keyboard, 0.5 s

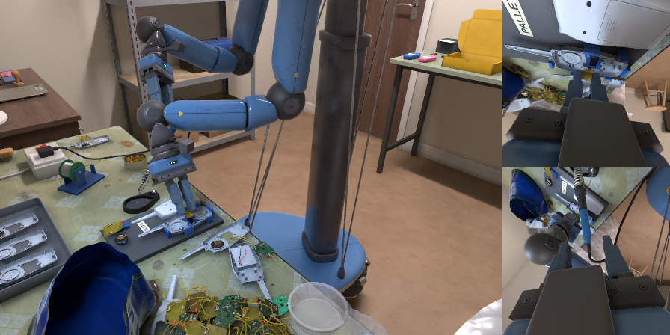R -236 321 921, 21 74 -64, 31 57 76, 50. L -154 493 693, 33 85 -42, 79 0 62, 16. Base. Camera 552, 0 49 87, 100 0 0

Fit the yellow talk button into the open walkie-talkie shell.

L> d5 f14 w5 x1
